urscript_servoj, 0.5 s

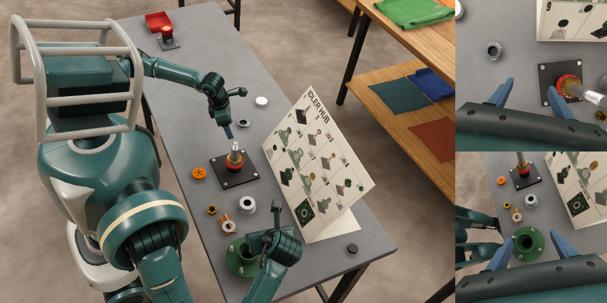R joints -4 49 16 132 -92 95 -38, 333 -251 186, 19 57 -80, 95 -30 2, 73. L joints 64 49 -73 107 -115 78 29, 486 188 111, 25 -13 -96, -45 -89 0, 68. Torso joints 470. Base. Camera -2 -623 1108, 33 55 -77, 87 -49 1
servoj([-0.0663, 0.8592, 0.2835, 2.3085, -1.6094, 1.6546, -0.6639]) # right
rq_move(86) # right
servoj([1.1161, 0.8545, -1.2676, 1.8727, -1.9993, 1.3651, 0.5129]) # left
rq_move(97) # left
set_torso([0.470])
set_base([0.000, 0.000, 0.0000])

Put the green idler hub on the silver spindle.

servoj([-0.1461, 0.8284, 0.1415, 2.2932, -1.7255, 1.6373, -0.8522]) # right
servoj([1.0372, 0.9107, -1.1895, 1.6156, -2.0453, 0.9804, 0.2935]) # left
